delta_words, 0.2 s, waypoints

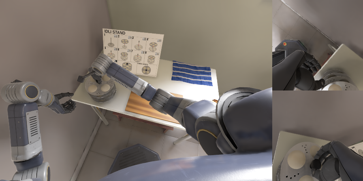R -228 556 422, 0 100 0, -68 0 73, 22, tips 15 30 124, 21 67 125, 4 67 125, -12 62 121, -28 64 109. L -339 528 283, 35 61 71, 33 -79 52, 27, tips 15 -26 125, 21 -68 125, 4 -67 125, -12 -68 122, -28 -70 109. Base. Camera 710, 0 85 53, 100 0 0

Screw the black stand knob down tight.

R left 1 down 4 away 1 cw 19 close 15t504530487i499483494m501489496r500500500l500500500 L down 1 away 1 close 1t500500500i500502500m500501499r500501499l500500500 B500501500
